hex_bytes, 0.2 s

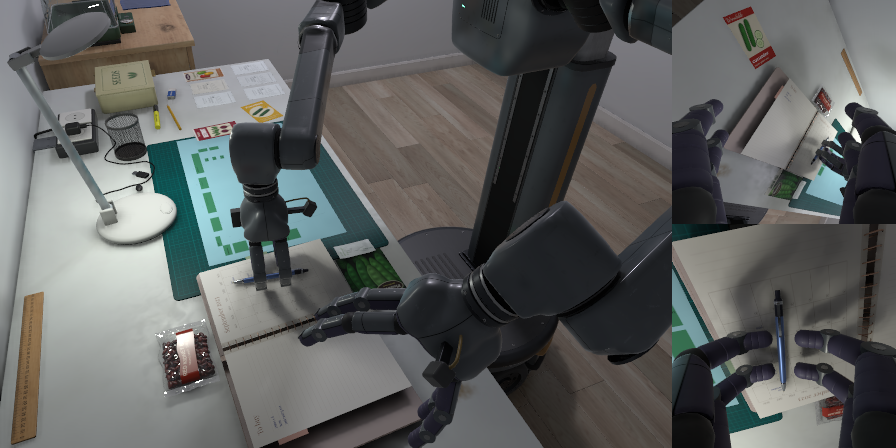R -122 697 673, 3 99 -14, 21 -14 -97, 24, tips 22 -21 156, 22 21 156, -22 21 156, -22 -21 155. L 43 528 349, -58 81 8, -72 -55 42, 151, tips 22 87 176, 22 -87 176, -22 -88 176, -22 88 176. Camera 727, 0 64 77, 100 0 0

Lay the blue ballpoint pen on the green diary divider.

802801749800800800BCA80077281A8008988348008A282C80075B83B800800800800800800000800800800800800800800800800800800800
